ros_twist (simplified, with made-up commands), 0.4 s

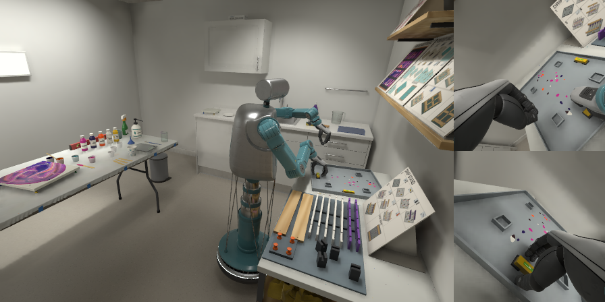R 449 53 23, 0 0 -100, 98 -22 0, 42, tips 15 18 125, 22 76 125, 4 75 126. L 483 159 212, 0 0 -100, -95 32 0, 0, tips 14 -42 123, 21 -50 125, 4 -49 124. Base. Camera -107 -1458 738, -5 93 -36, 100 6 3

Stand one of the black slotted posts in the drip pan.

right_twist: {linear: {x: -0.001, y: 0.001, z: 0.012}, angular: {x: 0.00, y: 0.00, z: 0.00}}
right_gripper: {position: 0.043}
right_thumb: {thumb_x: 0.000, thumb_y: 0.000, thumb_z: 0.000}
right_index: {index_x: 0.000, index_y: 0.000, index_z: 0.000}
right_middle: {middle_x: 0.000, middle_y: 0.000, middle_z: 0.000}
left_twist: {linear: {x: 0.000, y: 0.000, z: 0.000}, angular: {x: 0.00, y: 0.00, z: 0.00}}
left_gripper: {position: 0.000}
left_thumb: {thumb_x: 0.000, thumb_y: 0.000, thumb_z: 0.000}
left_index: {index_x: 0.000, index_y: 0.000, index_z: 0.000}
left_middle: {middle_x: 0.000, middle_y: 0.000, middle_z: 0.000}
cmd_vel: {linear: {x: 0.000, y: 0.000}, angular: {z: 0.000}}
